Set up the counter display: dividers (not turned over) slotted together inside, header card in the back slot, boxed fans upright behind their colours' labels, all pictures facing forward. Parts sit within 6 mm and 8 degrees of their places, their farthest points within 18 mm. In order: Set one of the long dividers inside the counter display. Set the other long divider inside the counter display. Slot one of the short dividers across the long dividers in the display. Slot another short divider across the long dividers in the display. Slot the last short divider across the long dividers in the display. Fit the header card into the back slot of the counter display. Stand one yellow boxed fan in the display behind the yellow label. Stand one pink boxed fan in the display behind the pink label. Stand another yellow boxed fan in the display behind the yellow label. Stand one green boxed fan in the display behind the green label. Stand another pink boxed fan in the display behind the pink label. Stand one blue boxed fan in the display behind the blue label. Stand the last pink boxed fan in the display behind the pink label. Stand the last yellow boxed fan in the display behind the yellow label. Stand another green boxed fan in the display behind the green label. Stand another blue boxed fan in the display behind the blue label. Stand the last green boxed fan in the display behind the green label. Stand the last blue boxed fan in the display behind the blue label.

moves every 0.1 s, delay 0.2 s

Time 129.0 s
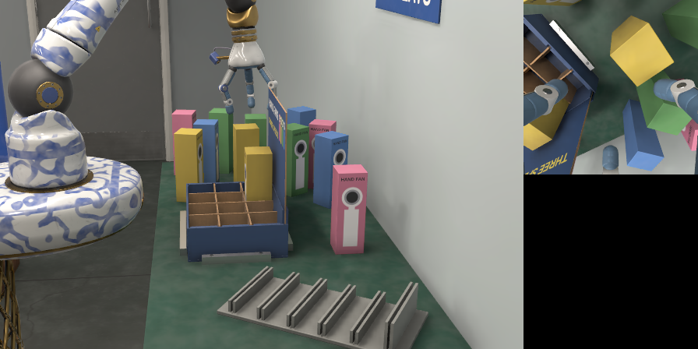C518 R495582646508599493585497552092t500446646i547527647m454526647e444492586

R547501490502482502500
R542501479502482502500
R537501470502481501500
R532501462502482501500
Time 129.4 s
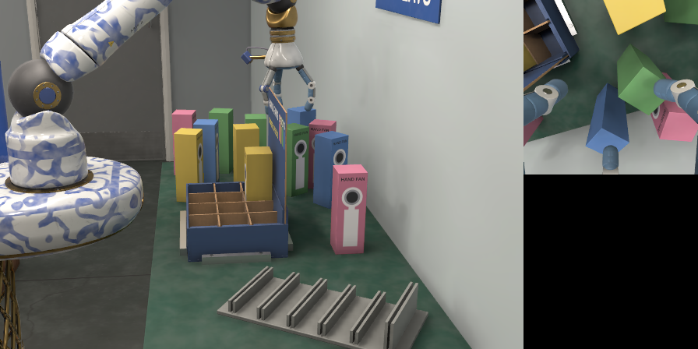C518 R516582644504600497569500573092t500446646i547527647m454526647e457506588

R528501456502483501500
R524501452502483501500
R519501450502484501500
R515502449502485501500
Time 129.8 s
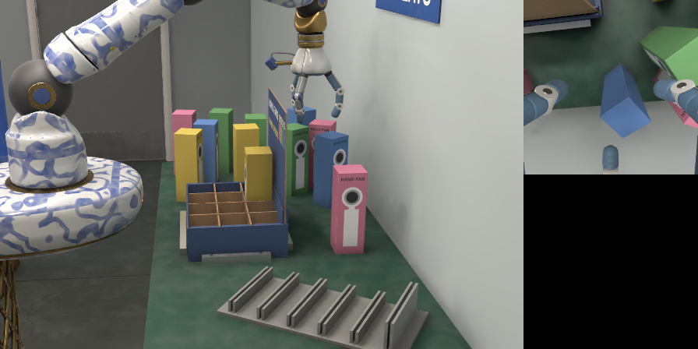C518 R530583627503600501547498588092t500446646i547527647m454526647e464508578

R514502449502485501500
R512502448502486500500
R511503447502487500500
R509504448502486500500
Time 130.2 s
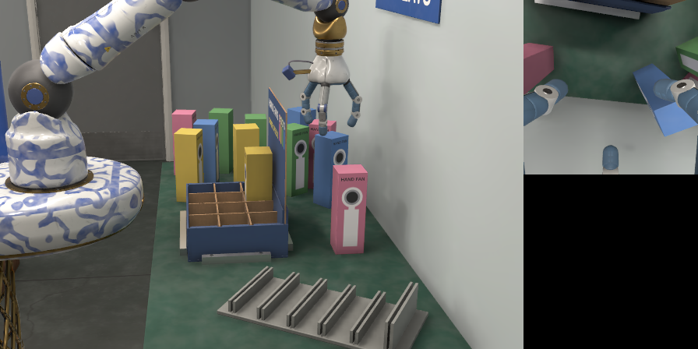C518 R536584605501600505525495597092t500446646i547527647m454526647e467506563

R510504448502486500500
R510505449502487500500e503506467
R509507450502488500500
R507511460502490500500
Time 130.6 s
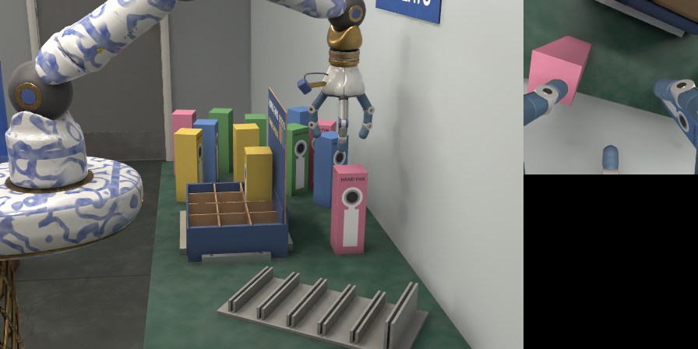C518 R541585582501600509505491599092t500446646i547527647m454526647e467504549

R505514473501493500500
R503511486500496500500
R501504495
hold
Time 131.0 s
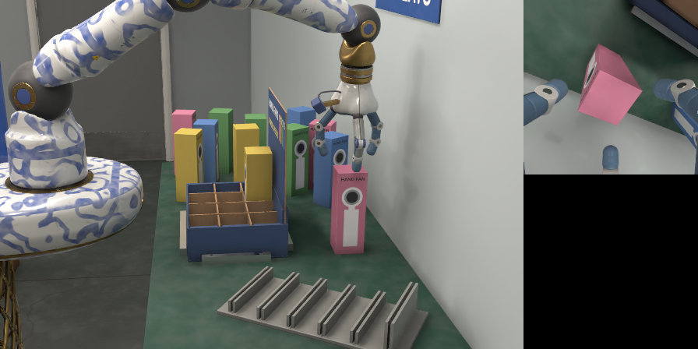C518 R544590567499599511492489599092t500446646i547527647m454526647e468508538

hold
R500505500t500502500i498499500m501500500
R500511500t500508500i494497500m506497500
R500513500t500512500i489494500m510494500
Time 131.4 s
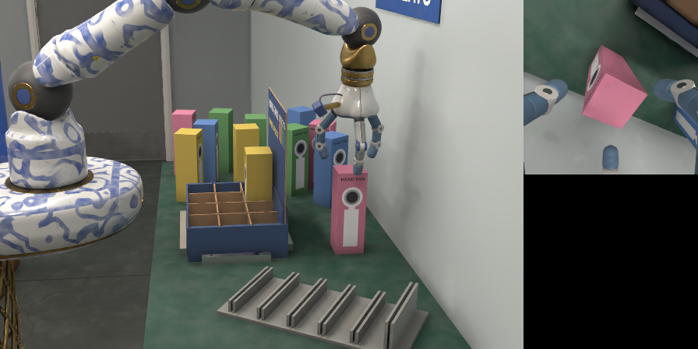C518 R544591567499599511491489599091t500446646i547527647m454526647e468509537

R500513500t500512500i489494500m510494500
R500510500t500512500i490494500m510494500
R500507500t500512500i490494500m511494500
R500504499t500512500i501500500m501500500
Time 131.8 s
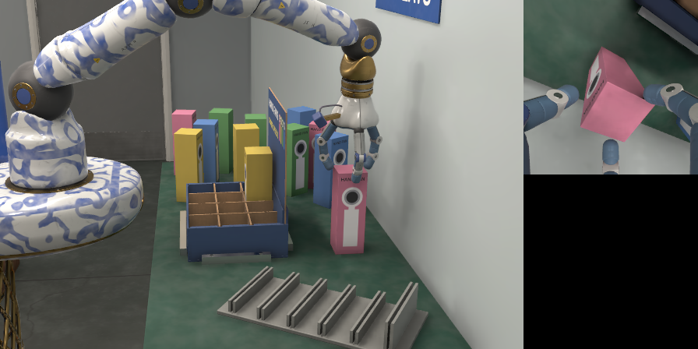C518 R544597567499599511491489599068t500459647i537521647m463521647e469511537

R500503499t500500499i498500500m503499499
Rt500500499i493497498m507497498
Rt500502498i488494497m512494497
R500500500t500506498i487493497m513493497
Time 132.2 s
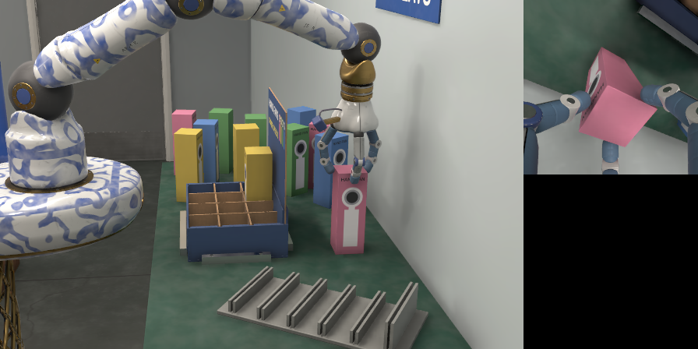C518 R544598567499599511491489599059t500468646i536520647m465520647e470511537

R500492500
R499481502
R495470512500503500500i488497497
R490464524500508500500
